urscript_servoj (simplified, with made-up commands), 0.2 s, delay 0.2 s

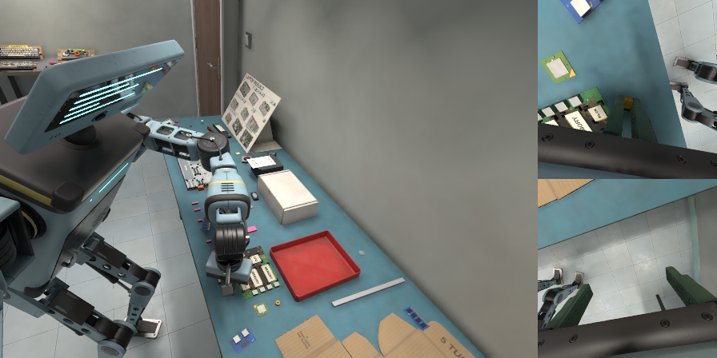R joints 107 56 -60 61 74 -103 -24, 582 -531 104, 0 0 -100, 43 -90 0, 110. L joints 122 -7 -103 69 96 -78 -20, 507 -100 16, 0 1 -100, -100 9 0, 12. Torso joints 354. Base. Camera 593 -528 713, -2 82 -58, 99 9 9
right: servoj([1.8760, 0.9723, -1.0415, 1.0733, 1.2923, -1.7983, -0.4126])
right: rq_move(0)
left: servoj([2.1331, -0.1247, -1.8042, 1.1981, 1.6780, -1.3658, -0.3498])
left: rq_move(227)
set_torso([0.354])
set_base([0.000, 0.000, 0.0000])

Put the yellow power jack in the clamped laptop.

right: servoj([1.8746, 0.9726, -1.0428, 1.0739, 1.2930, -1.7962, -0.4556])
right: rq_move(93)
left: servoj([2.1353, -0.1221, -1.7998, 1.2023, 1.6806, -1.3676, -0.3484])
left: rq_move(255)
set_base([0.000, 0.000, -0.0003])
